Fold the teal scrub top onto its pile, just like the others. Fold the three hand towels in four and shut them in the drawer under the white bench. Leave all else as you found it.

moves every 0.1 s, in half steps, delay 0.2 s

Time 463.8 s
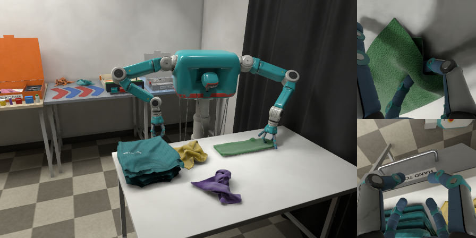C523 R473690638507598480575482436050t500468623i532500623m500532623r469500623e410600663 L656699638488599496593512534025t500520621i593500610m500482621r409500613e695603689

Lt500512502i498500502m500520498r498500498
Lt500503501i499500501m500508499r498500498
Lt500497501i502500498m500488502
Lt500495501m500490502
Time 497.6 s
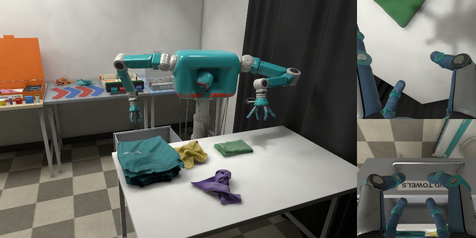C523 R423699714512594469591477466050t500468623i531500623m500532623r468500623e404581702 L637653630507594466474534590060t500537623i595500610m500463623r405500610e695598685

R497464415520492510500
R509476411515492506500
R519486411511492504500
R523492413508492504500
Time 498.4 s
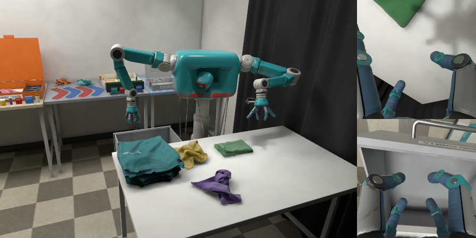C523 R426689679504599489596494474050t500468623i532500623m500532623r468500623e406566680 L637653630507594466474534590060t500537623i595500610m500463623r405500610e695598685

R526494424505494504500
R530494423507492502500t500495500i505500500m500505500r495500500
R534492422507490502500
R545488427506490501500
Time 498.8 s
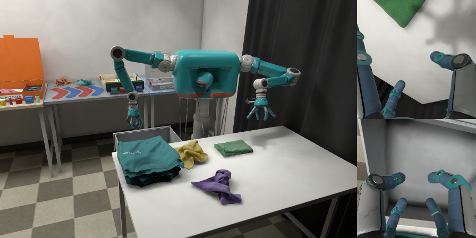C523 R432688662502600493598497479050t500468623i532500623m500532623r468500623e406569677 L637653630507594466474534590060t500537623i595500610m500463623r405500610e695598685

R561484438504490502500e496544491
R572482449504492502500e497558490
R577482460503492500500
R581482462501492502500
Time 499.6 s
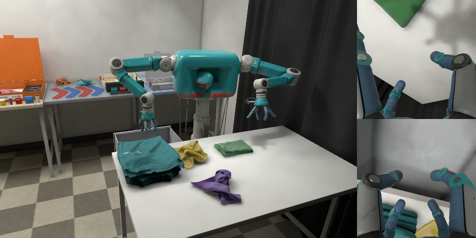C523 R460682640500600499600500491060t500463623i537500623m500537623r463500623e407593669 L637653630507594466474534590060t500537623i595500610m500463623r405500610e695598685

R585480474502490499500
R586480478502490496500
R586480481501490494500
R585480484501492494500
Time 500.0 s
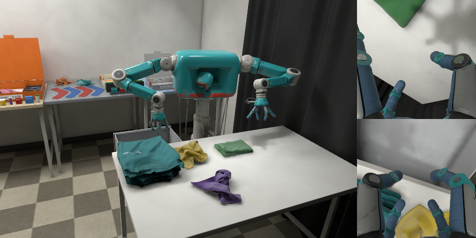C523 R479679634501600501600499498060t500463623i537500623m500537623r463500623e415609657 L637653630507594466474534590060t500537623i595500610m500463623r405500610e695598685

R586480488501492494500
R588482487502490496500
R589484486500490497500
R589488486499490496500
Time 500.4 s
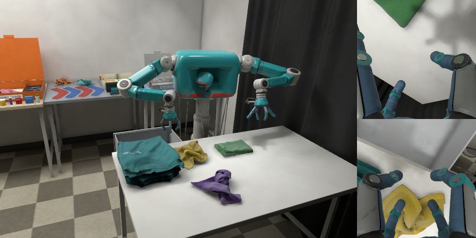C523 R498675631505600502600495505060t500463623i537500623m500537623r463500623e427620645 L637653630507594466474534590060t500537623i595500610m500463623r405500610e695598685

R588492484501490494500
R587494483501490494500
R588498482500490493500
R587500480501490492500
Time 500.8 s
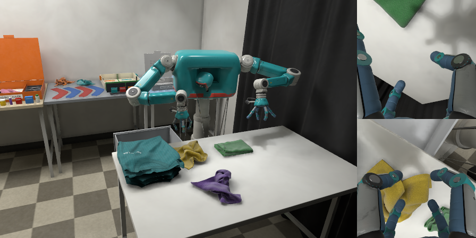C523 R517673627507600503599492512060t500463623i537500623m500537623r463500623e444627635 L637653630507594466474534590060t500537623i595500610m500463623r405500610e695598685

R587502480501490492500
R586504478500490493500
R586506478500490493500
R586508478500490493500
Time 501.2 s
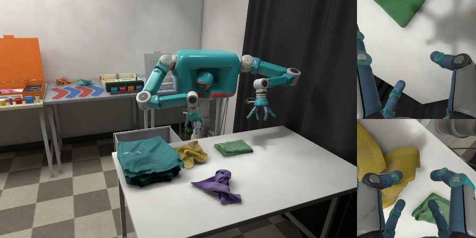C523 R538674622513599505597486520060t500463623i537500623m500537623r463500623e461630628 L637653630507594466474534590060t500537623i595500610m500463623r405500610e695598685

R586512478500490493500
R585514477500490493500
R584514475500490493500
R581516478500490493500
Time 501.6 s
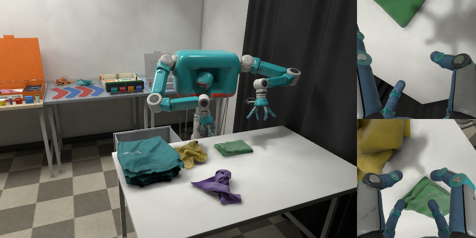C523 R555677618517598506595482527060t500463623i537500623m500537623r463500623e477630625 L637653630507594466474534590060t500537623i595500610m500463623r405500610e695598685

R570516480501492494500
R556514485501494494500
R542510489499494496500
R527504493
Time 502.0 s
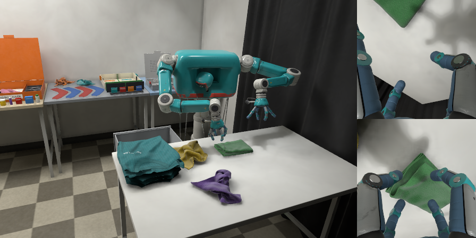C523 R573681613521597509592477533060t500463623i537500623m500537623r463500623e491629624 L637653630507594466474534590060t500537623i595500610m500463623r405500610e695598685

R510500497
hold
R498498501
hold
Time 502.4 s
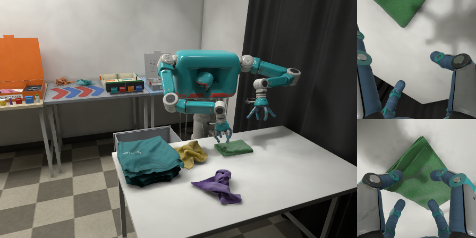C523 R576682612522597509591476535060t500463623i537500623m500537623r463500623e495629624 L637653630507594466474534590060t500537623i595500610m500463623r405500610e695598685

Rt500499500i502500501m500502501r497500500
Rt500491502i516500502m500509502r484500502
Rt500480503i532500500m500522503r468500500
Rt500470501i545500492m500527501r455500493
Rt500473498i540500488m500528498r460500488
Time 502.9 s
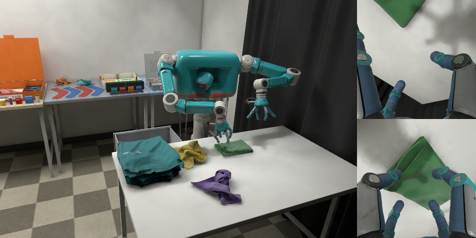C523 R576682612522597509591476535077t500455625i550500625m500545625r450500625e495629624 L637653630507594466474534590060t500537623i595500610m500463623r405500610e695598685

Ri526500489
Rt500492497i516500490r487500492
Rt500497499i510500492r490500493
Rr492500494
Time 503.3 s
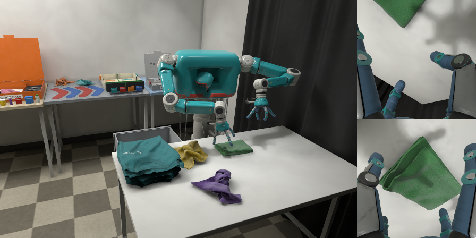C523 R576682612522597509591476535126t500428624i589500614m500572624r411500614e495629624 L637653630507594466474534590060t500537623i595500610m500463623r405500610e695598685

E507500
E530502
Ri501500500 E561504
E589506
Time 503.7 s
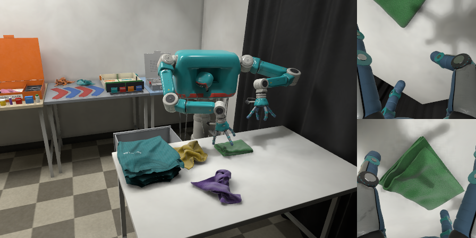C523 R576682612522597509591476535126t500427623i596500608m500573623r404500608e495629624 L637653630507594466474534590060t500537623i595500610m500463623r405500610e695598685

E599507
E589506
E560504
hold
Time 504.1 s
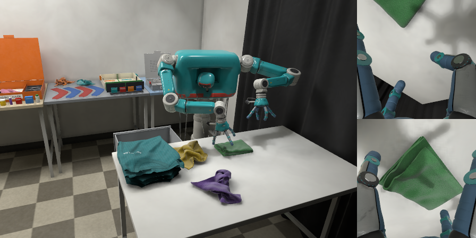C523 R576682612522597509591476535126t500427623i596500608m500573623r404500608e495629624 L637653630507594466474534590060t500537623i595500610m500463623r405500610e695598685

hold
hold
hold
hold
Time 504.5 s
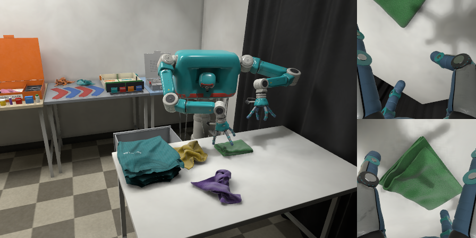C523 R576682612522597509591476535126t500427623i596500609m500573623r404500608e495629624 L637653630507594466474534590060t500537623i595500610m500463623r405500610e695598685

hold
R500502500t500504500m500497500
R498506500t500512500m500488500
R498506500t500512500
R498506498t500510499m500490499
R498506498t500507499m500490499
